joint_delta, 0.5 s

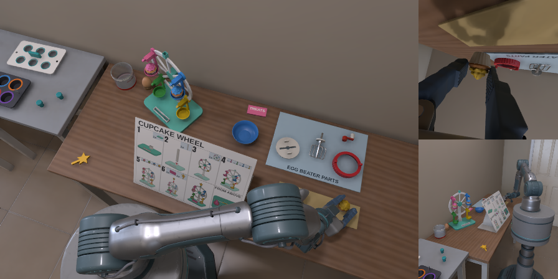R joints 63 63 101 -38 -50 15, 458 -576 76, 77 -45 -45, 54 84 7, 40. Torso joints 248. Base. Camera 41 -287 1161, 39 19 -90, 37 -93 -3

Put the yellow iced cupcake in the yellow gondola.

R499472517495509509499 B500500500
